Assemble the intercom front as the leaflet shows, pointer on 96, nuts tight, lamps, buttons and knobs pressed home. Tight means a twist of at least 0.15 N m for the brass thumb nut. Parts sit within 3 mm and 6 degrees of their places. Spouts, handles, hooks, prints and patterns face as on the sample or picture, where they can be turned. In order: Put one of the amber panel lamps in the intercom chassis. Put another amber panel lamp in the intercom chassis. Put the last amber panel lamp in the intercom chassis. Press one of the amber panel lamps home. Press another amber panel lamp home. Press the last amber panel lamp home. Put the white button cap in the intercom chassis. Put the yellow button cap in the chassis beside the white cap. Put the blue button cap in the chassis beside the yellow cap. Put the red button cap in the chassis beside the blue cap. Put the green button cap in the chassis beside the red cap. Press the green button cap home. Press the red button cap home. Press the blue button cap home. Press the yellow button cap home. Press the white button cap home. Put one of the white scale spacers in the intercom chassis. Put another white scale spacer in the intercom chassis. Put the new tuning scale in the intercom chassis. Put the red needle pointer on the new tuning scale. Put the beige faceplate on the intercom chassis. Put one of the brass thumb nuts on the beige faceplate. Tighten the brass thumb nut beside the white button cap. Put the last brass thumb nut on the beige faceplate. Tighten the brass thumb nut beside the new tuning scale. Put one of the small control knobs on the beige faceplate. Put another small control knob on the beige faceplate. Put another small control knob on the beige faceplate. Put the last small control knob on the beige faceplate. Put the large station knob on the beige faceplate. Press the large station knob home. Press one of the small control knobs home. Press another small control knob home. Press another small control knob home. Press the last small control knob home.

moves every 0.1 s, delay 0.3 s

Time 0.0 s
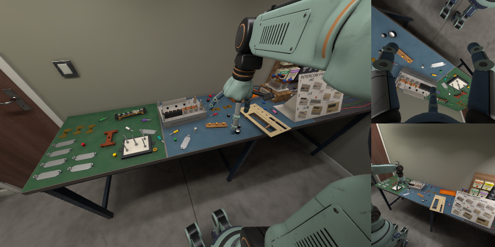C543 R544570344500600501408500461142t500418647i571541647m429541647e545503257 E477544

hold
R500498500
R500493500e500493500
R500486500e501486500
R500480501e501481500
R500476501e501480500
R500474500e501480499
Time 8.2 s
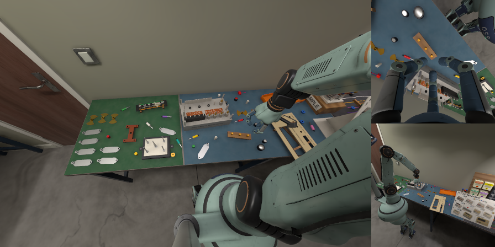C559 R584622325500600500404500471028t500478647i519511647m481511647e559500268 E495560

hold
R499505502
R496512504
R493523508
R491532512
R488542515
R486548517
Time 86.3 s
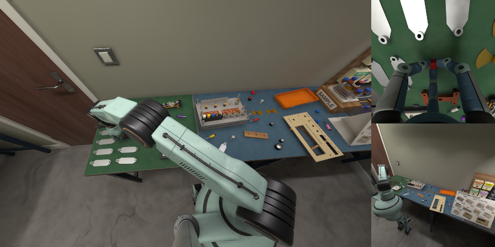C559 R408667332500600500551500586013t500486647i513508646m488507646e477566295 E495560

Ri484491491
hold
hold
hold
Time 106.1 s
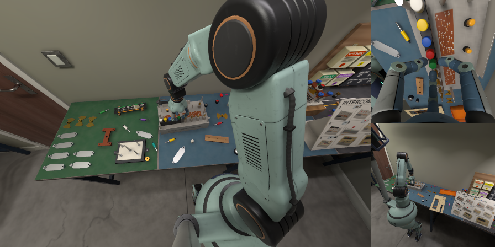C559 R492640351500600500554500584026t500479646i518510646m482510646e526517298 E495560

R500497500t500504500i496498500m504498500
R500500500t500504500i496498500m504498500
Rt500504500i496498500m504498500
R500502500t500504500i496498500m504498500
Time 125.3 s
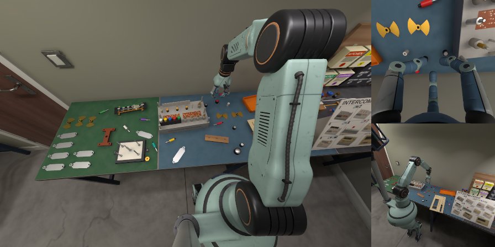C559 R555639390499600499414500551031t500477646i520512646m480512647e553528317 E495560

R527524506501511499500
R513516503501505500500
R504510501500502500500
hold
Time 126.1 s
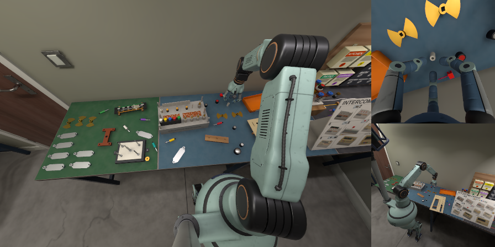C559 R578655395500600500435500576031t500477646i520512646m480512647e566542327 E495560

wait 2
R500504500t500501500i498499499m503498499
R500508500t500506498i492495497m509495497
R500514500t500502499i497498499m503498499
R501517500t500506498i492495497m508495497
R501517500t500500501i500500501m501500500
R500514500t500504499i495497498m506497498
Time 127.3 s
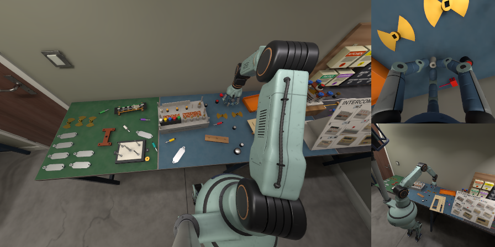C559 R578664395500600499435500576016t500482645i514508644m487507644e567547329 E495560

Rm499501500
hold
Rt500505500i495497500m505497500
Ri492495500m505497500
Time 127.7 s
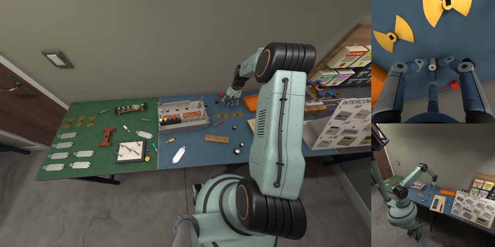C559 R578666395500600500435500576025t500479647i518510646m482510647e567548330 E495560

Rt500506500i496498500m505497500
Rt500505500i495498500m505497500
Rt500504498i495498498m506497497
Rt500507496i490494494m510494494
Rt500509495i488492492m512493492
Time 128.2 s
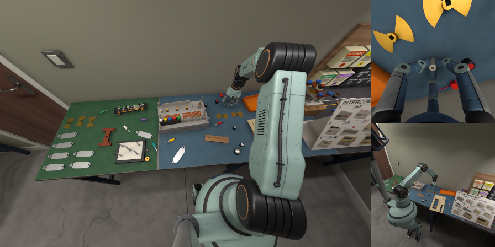C559 R578666395500600500435500576014t500485647i513507647m487507647e567548330 E495560

hold
Ri490493494m510494494
hold
hold
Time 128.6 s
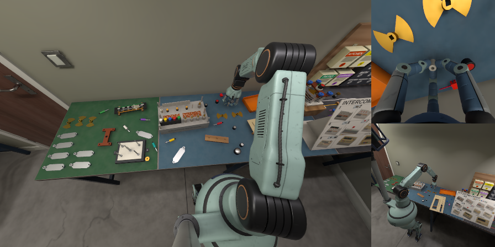C559 R578666395500600500435500576009t500486646i511506646m489506646e567548330 E495560

R500499500
R500497500t500510495i489493494
R499492500
R496485499i489492493m511493494
R488477497500498500500t500511495i488492493
R478469494500496500500i488491492m511493493
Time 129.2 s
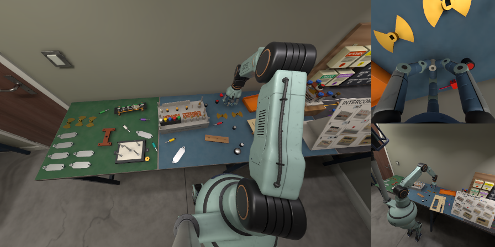C559 R578666395500600500435500576009t500486646i511506646m490506646e567547330 E495560

R465463490500494500500t500511494m512492493
R455459487500492500500
R449458485500491500500t500512494i487490492m513491492
R447459484499491500500t500513493i485490490m514491491
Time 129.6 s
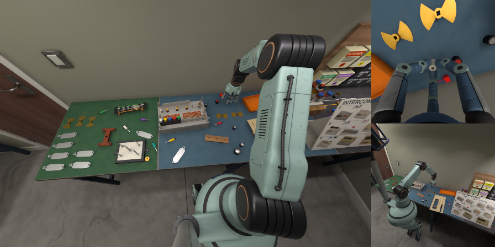C559 R573656394500600500432500574009t500487646i511506646m490506646e563540326 E495560

R445464484499490500500
R442470484499490500500
R440481483499490500500
R441493483500490501500
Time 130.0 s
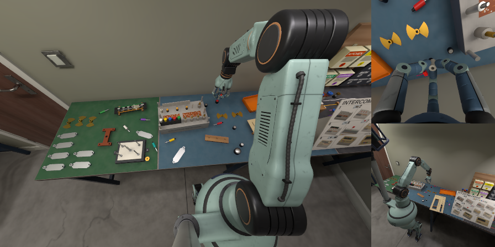C559 R552637388500600501423500564009t500487646i511506646m490506646e552526315 E495560

R448503486500491501500
R460508489499493501500
R475510493499495501500
R489507497i486489490m513490491
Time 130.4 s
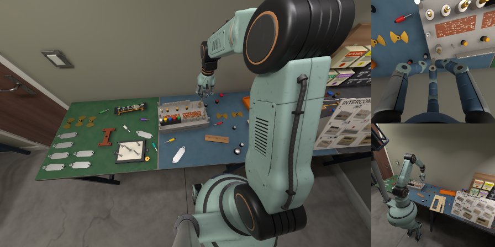C559 R525629380501600501414500552009t500487646i510506645m490506646e541520308 E495560

R496504499
hold
hold
hold
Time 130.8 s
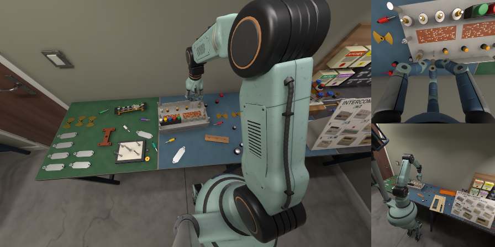C559 R513632377500600500411500545009t500487646i510506645m490506646e536522308 E495560

hold
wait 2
R501505500
R501510500
R500515501
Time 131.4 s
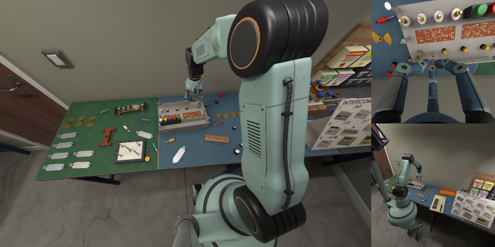C559 R513632377500600500411500545009t500487646i510506645m490505646e536522308 E495560

R500518501i487489491
R500518501
R500516500
R500518500
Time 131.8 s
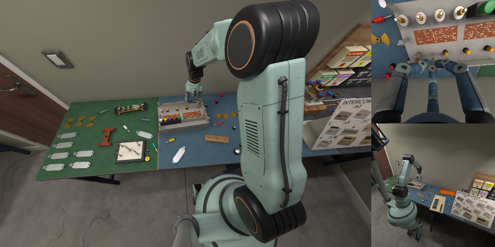C559 R513637377500600500411500545009t500487646i510506645m490505646e535524310 E495560

R500520500
R501518499
R501513499
hold
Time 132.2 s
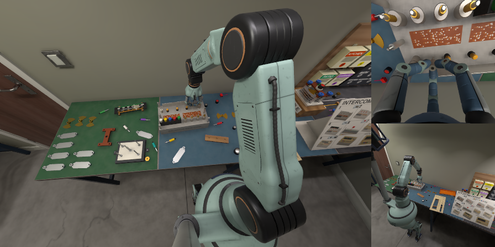C559 R513645377500600500411500545009t500487646i511506645m490506645e534527313 E495560

R501502499
Rt500514493i486488491m512489492
hold
Rt500510495i490491493m509492494
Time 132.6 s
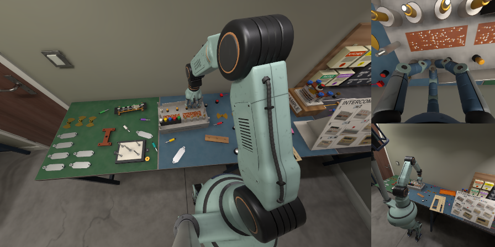C559 R513650377500600500411500545009t500487646i511506645m490506645e534530315 E495560

Rt500503498i496497498m503497498
Rt500499500i501500500m499500500
Rt500497500i503501500m498501500
R501500500t500495500i504502500m497502500
Rt500496500
Rt500498500
Rt500499500i502501500m497501500
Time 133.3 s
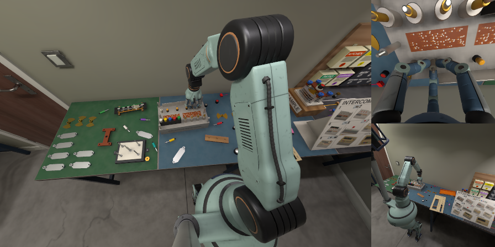C559 R513650377500600500411500545014t500484646i513507646m488507646e534530316 E495560

Rm497501500
hold
Rt500499501i501501501
hold
R499498500
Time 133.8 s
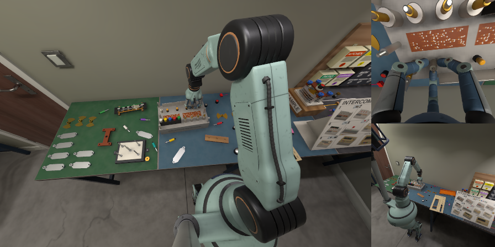C559 R513650377500600500411500545020t500481646i516509646m485509646e534530316 E495560

R499493500
R500487500
R500479499m499501501
R501473498
R505469493500503500500
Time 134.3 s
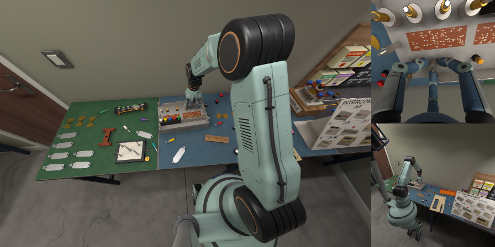C559 R513649377500600500411500545023t500480647i517510647m483509646e534529315 E495560

R510466487500508500500t500495500i505503500m496503500
R518465478500514499500t500483500i515509500m485508500
R524464469500519499500t500472500i525514500m476514500
R529464461500522500500t500474500i524513500m476513500
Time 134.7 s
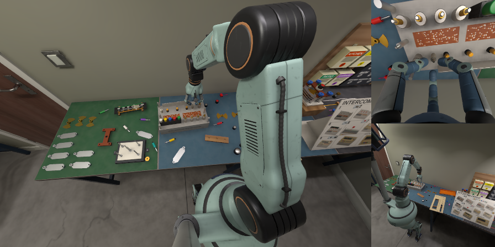C559 R514637375500600500412500547024t500480647i517510647m482510647e536523309 E495560

R533464457499525500500i516509499
R534464456499526500500
R534464456499526499500
R534464456499526499500
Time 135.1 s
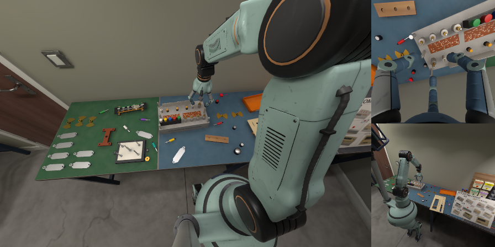C559 R524622363500600501427499568074t500454647i538522647m462522647e543510293 E495560

R533465457499526499500
R530469461499523500500
R525474468499519500500
R517481478499514499500
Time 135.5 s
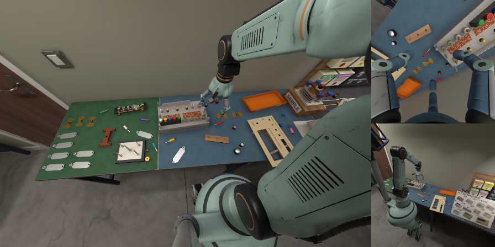C559 R539606343500600501459499591089t500448647i546526647m454526647e551500268 E495560

R510489487499509499500
R505495495
hold
hold
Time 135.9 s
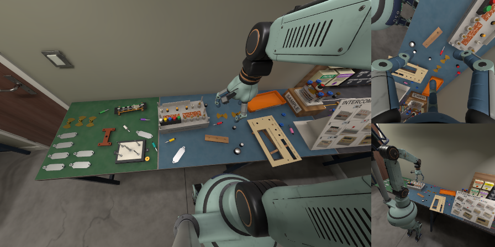C559 R550594329500600501487499599089t500448647i546526646m454526647e554498249 E495560

R500500500
hold
B498497500
B495491500
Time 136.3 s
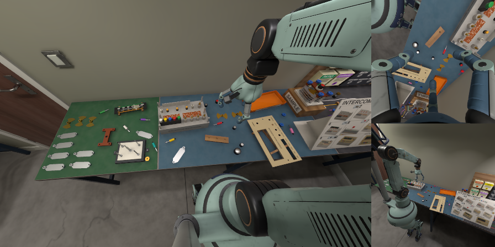C559 R551593327500600500491500600089t500448647i546526646m454526647e554498247 E495560

B492485499
B489479499
B486474499
B484470499
B483468499
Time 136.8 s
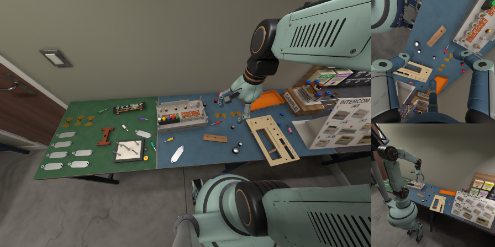C559 R551593327501600500491500600089t500448647i546526646m454526647e554498247 E495560

B482466499
B482466499
B482467499
B483468499
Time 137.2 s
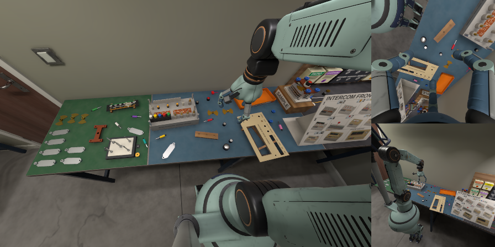C559 R551593327500600500491500600089t500448647i546526646m454526647e554498247 E495560

B485472500
B487477500
B490481499
B493487499
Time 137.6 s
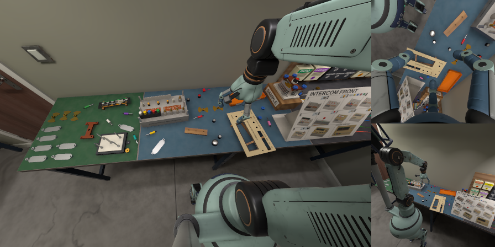C559 R551593327500600500491500600089t500448647i546526646m454526647e554498247 E495560

B496493500
hold
B501499500
B501497500
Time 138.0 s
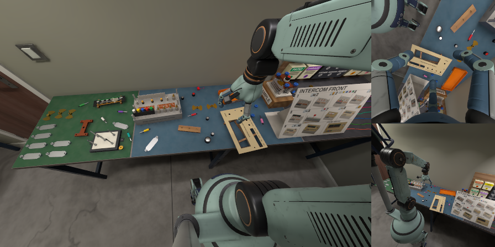C559 R551593327500600501491499600089t500448647i546526646m454526647e553498247 E495560

B500494500
B499492500
B500490500
B500489500
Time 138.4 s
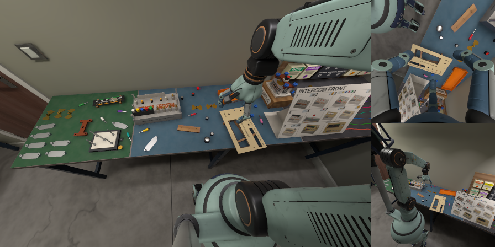C559 R551593327500600501491500600089t500448647i546526646m454526647e554498247 E495560

B500487500
B500485500
B500483500
B500482500
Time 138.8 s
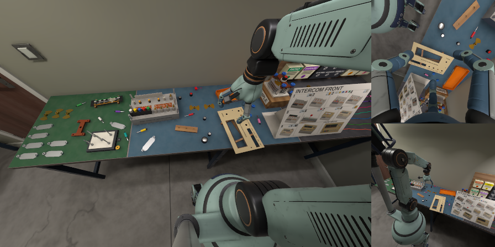C559 R551593327500600500491500600089t500448647i546526646m454526647e554498247 E495560

B500480500
B500478500
B500476500
B500475500
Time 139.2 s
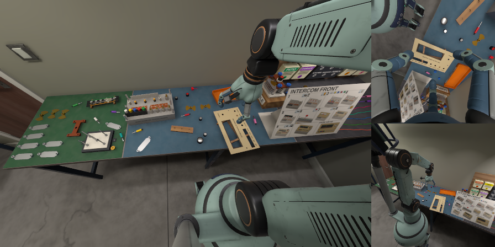C559 R551593327500600500491500600089t500448647i546526646m454526647e554498247 E495560

B500474499
B500473499
B500471500
B500469500
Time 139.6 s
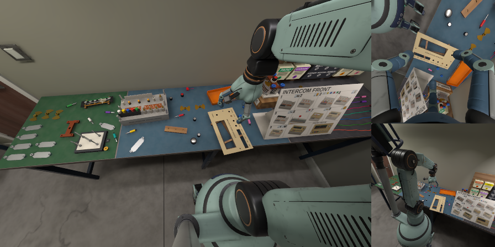C559 R551593327500600500491500600089t500448647i546526646m454526647e554498247 E495560

B500468500
B500467500
B500466500
B500466500
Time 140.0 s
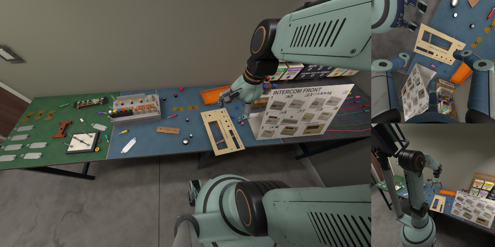C559 R551593327500600500491500600089t500448647i546526646m454526647e554498247 E495560

B500465500
B500463500
B500462500
B500462500
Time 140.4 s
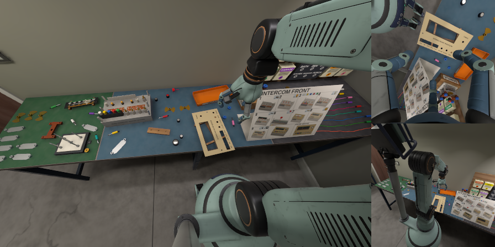C559 R551593327500600500491500600089t500448647i546526646m454526647e554498247 E495560

B500462500
B500461499
B500460499
B500460500
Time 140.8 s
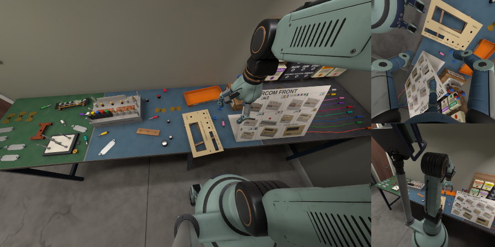C559 R551593327500600500490500600089t500448647i546526646m454526647e553498247 E495560

B500460500
B500460500
B500460500
B500460500
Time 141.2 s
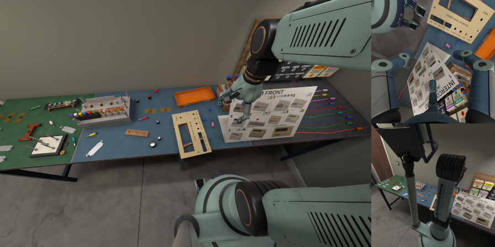C559 R551593327500600500491500600089t500448647i546526646m454526647e553498247 E495560

B500460500
B500460500
B500460500
B500461500
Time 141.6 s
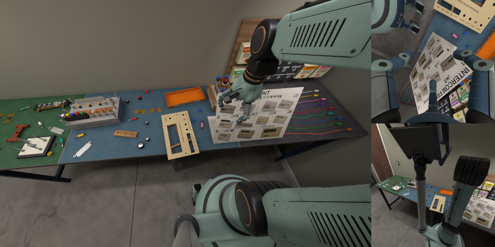C559 R551593327500600500491500600089t500448647i546526646m454526647e553498247 E495560

B500461499
B500462499
B500463500
B500464500
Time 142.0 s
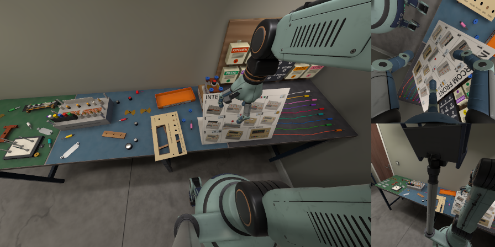C559 R551593327500600500491500600089t500448647i546526646m454526647e554498247 E495560

B500464500
B500464500
B500465500
B500467500
